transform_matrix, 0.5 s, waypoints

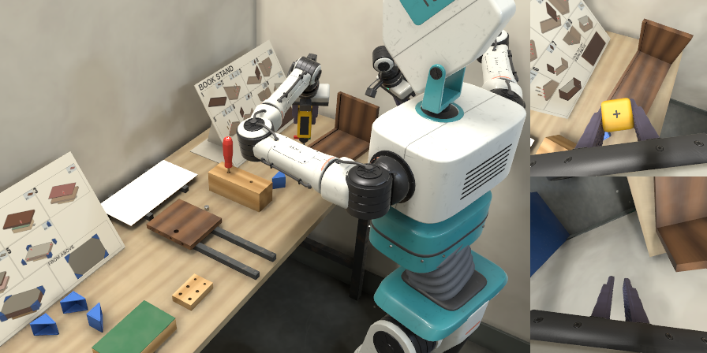R 436 -435 954, -13 -48 -87, 96 -27 0, 19. L 570 -96 1012, 35 -36 -87, -71 -71 0, 42. Base. Camera -538 1021 1947, 61 -53 -59, -65 -76 0
right matrix: 0.230 0.964 -0.133 0.436 0.835 -0.266 -0.481 -0.435 -0.499 0.000 -0.866 0.954; gripper: 0.019
left matrix: 0.613 -0.707 0.353 0.570 -0.611 -0.707 -0.356 -0.096 0.501 0.003 -0.865 1.012; gripper: 0.042
base: 0.000 0.000 0.000

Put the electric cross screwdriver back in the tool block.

left matrix: 0.614 -0.707 0.351 0.570 -0.612 -0.708 -0.354 -0.097 0.499 0.003 -0.867 1.006; gripper: 0.032
